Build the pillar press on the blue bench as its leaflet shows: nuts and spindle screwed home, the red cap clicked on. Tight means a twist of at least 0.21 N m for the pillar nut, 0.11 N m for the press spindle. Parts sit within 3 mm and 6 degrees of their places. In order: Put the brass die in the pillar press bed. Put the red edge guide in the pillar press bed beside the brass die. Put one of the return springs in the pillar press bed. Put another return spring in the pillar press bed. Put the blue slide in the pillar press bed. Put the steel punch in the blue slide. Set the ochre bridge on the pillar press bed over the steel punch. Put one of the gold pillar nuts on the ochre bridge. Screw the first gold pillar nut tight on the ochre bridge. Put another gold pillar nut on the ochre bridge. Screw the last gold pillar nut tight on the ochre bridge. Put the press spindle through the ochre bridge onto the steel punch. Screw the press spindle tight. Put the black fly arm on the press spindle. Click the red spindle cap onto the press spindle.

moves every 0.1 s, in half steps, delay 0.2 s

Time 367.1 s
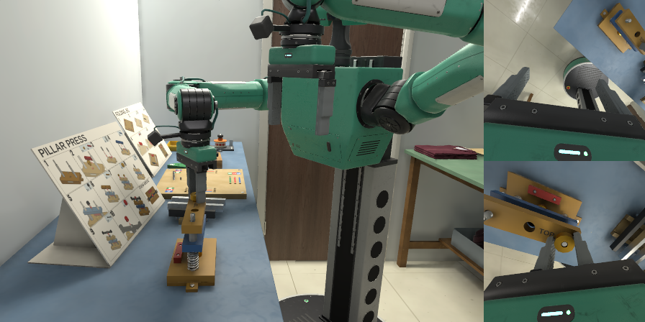C514 R473575450501600501455500590031e453522542 L521524401500600500447500585110e613484398

R501498502501612502500
R501498502503612501500
R501498502503614501500
R501498502503612501500e503508495
R499498503503588501500
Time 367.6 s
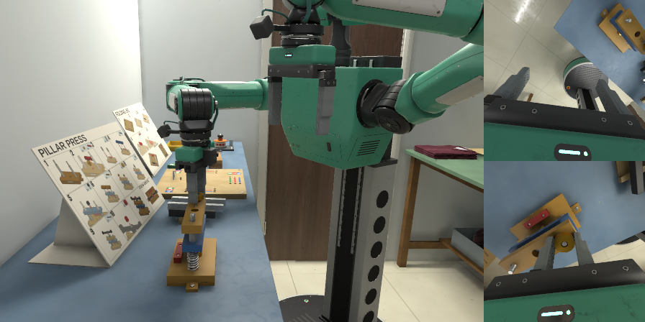C514 R473575450501600500553500585031e453522542 L521524401500600500447500585110e613484398

R499498503502544499500
hold
R501498502500502500500
hold
hold
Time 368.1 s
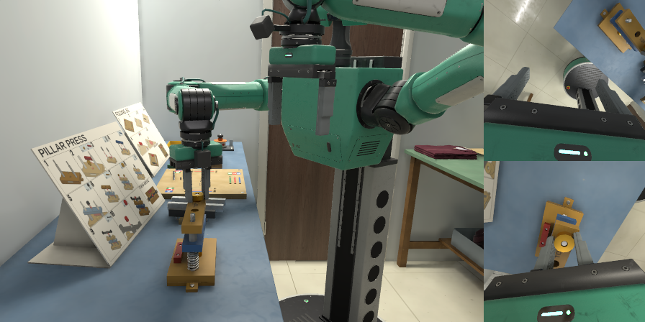C514 R473575450501600501587499549030e453522542 L521524401500600500447500585110e613484398

R501498502500500500510
hold
hold
R501498504
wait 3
R501488502
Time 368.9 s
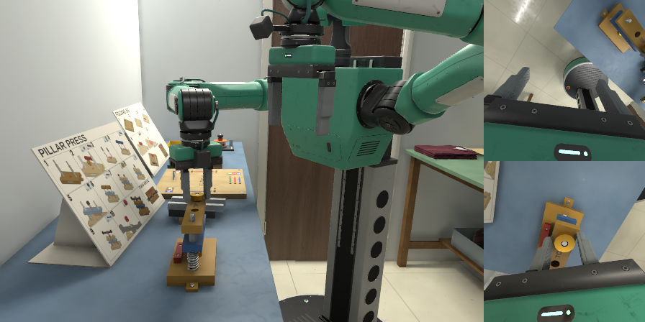C514 R473575450501600501587499549040e453522542 L521524401500600500447500585110e613484398

R499476504
R498470507
R495472512
R484478528
R470486545
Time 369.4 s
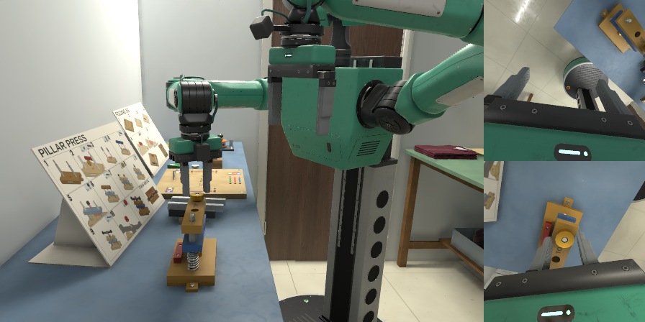C514 R472570451501600501587499549040e453520542 L521524401500600500447500585110e613484398

R454494567
R445498585
R441500592
R440500595
R440502597
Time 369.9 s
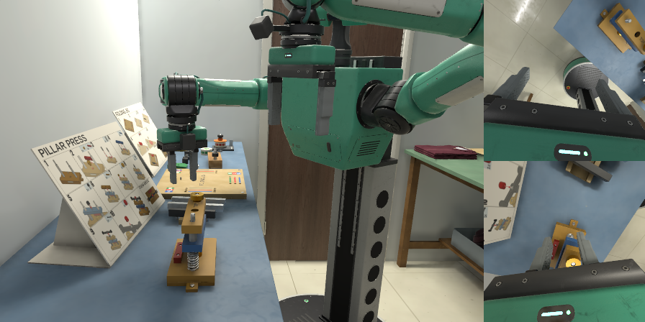C514 R460569469501600500587499549040e444519561 L520524401500600500447500585110e613484398

R443502598
R450504600
R457504604
R469508606
R478512610500500500500
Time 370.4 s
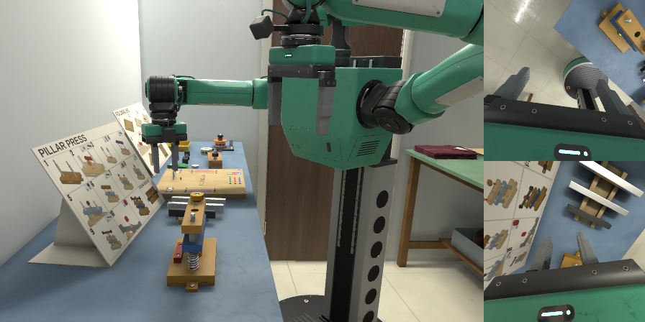C514 R445570496501600500587499549040e438521589 L521524401500600500447500585110e613484398

R479516612
R476516610
R471516608
R469518608
R469520606499500498500
